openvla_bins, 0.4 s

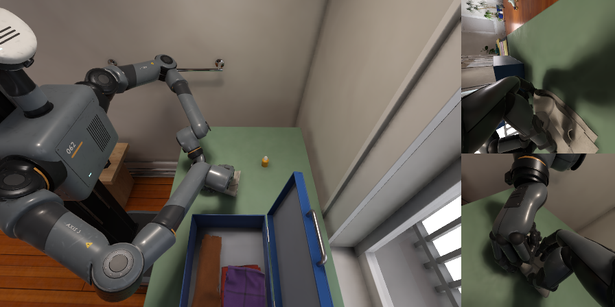R -32 124 922, 2 65 76, 14 -76 64, 36, tips 17 20 124, 26 73 125, 6 73 125, -15 73 121. L -60 120 940, 76 47 45, 23 -84 48, 59, tips 17 12 122, 27 -82 125, 6 -44 75, -13 -40 67. Base. Camera 825, -2 -65 -76

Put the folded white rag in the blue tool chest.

128 127 124 128 128 128 96 128 128 128 128 128 128 128 128 128 128 128 128 128 128 128 128 128 128 157 128 128 128 128 128 128 128 128 128 128 128 128 128 128 128
